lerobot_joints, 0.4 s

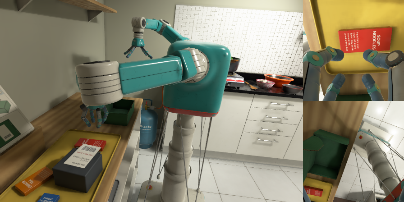R joints 105 72 -78 122 -64 89 92, 352 -220 1141, -1 0 -100, -94 35 1, 126, tips 0 -105 99, 104 0 100, 0 104 100, -104 0 100. L joints 63 69 -69 119 -98 82 111, 392 283 930, 0 1 -100, 67 74 0, 40, tips 0 27 123, 27 0 124, 0 -27 123, -27 0 123. Torso joints 481. Base. Camera 62 871 1303, 15 -92 -37, -98 -19 7
{"right_j1.pos": 105.2, "right_j2.pos": 72.2, "right_j3.pos": -77.5, "right_j4.pos": 122.5, "right_j5.pos": -63.8, "right_j6.pos": 89.3, "right_j7.pos": 92.4, "right_grip.pos": 100, "right_thumb_x.pos": 0.0, "right_thumb_y.pos": -104.9, "right_thumb_z.pos": 99.0, "right_index_x.pos": 104.0, "right_index_y.pos": 0.0, "right_index_z.pos": 100.3, "right_middle_x.pos": 0.0, "right_middle_y.pos": 104.0, "right_middle_z.pos": 100.3, "right_ring_x.pos": -104.0, "right_ring_y.pos": 0.0, "right_ring_z.pos": 100.3, "left_j1.pos": 63.5, "left_j2.pos": 68.8, "left_j3.pos": -69.2, "left_j4.pos": 118.9, "left_j5.pos": -97.6, "left_j6.pos": 82.0, "left_j7.pos": 111.5, "left_grip.pos": 32, "left_thumb_x.pos": 0.0, "left_thumb_y.pos": 27.0, "left_thumb_z.pos": 123.4, "left_index_x.pos": 26.9, "left_index_y.pos": 0.0, "left_index_z.pos": 123.5, "left_middle_x.pos": 0.0, "left_middle_y.pos": -26.6, "left_middle_z.pos": 123.4, "left_ring_x.pos": -27.0, "left_ring_y.pos": 0.0, "left_ring_z.pos": 123.4, "t1.pos": 480.8, "forward.pos": 0.0, "left.pos": 0.0, "turn_left.pos": 0.0}

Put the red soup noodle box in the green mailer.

{"right_j1.pos": 105.2, "right_j2.pos": 72.4, "right_j3.pos": -77.5, "right_j4.pos": 122.7, "right_j5.pos": -63.7, "right_j6.pos": 89.3, "right_j7.pos": 92.4, "right_grip.pos": 100, "right_thumb_x.pos": 0.0, "right_thumb_y.pos": -105.0, "right_thumb_z.pos": 98.9, "right_index_x.pos": 104.8, "right_index_y.pos": 0.0, "right_index_z.pos": 99.0, "right_middle_x.pos": 0.0, "right_middle_y.pos": 105.6, "right_middle_z.pos": 98.6, "right_ring_x.pos": -104.7, "right_ring_y.pos": 0.0, "right_ring_z.pos": 99.1, "left_j1.pos": 59.2, "left_j2.pos": 64.0, "left_j3.pos": -71.5, "left_j4.pos": 109.6, "left_j5.pos": -102.8, "left_j6.pos": 77.3, "left_j7.pos": 110.4, "left_grip.pos": 82, "left_thumb_x.pos": 0.0, "left_thumb_y.pos": 61.0, "left_thumb_z.pos": 122.6, "left_index_x.pos": 60.8, "left_index_y.pos": 0.0, "left_index_z.pos": 122.7, "left_middle_x.pos": 0.0, "left_middle_y.pos": -61.1, "left_middle_z.pos": 122.7, "left_ring_x.pos": -60.9, "left_ring_y.pos": 0.0, "left_ring_z.pos": 122.6, "t1.pos": 480.7, "forward.pos": 0.6, "left.pos": 0.0, "turn_left.pos": 0.0}
